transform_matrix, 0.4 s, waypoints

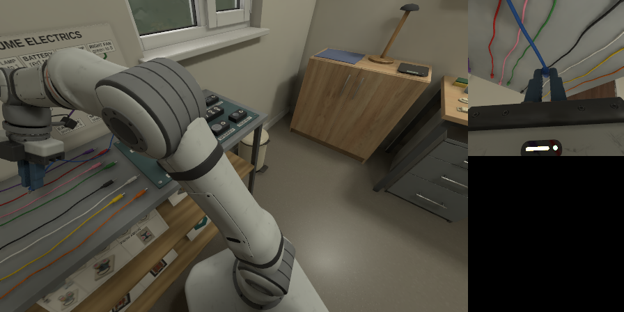R 429 463 900, -27 46 -85, -54 -80 -26, 11. Base. Camera -3 116 1245, 63 -29 -71, -42 -91 0
matrix: 0.799 -0.539 -0.267 0.429 -0.388 -0.801 0.456 0.463 -0.460 -0.260 -0.849 0.900; gripper: 0.011
base: 0.000 0.000 0.000

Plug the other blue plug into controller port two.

matrix: 0.986 -0.164 -0.017 0.472 -0.149 -0.928 0.341 0.351 -0.072 -0.334 -0.940 0.900; gripper: 0.000
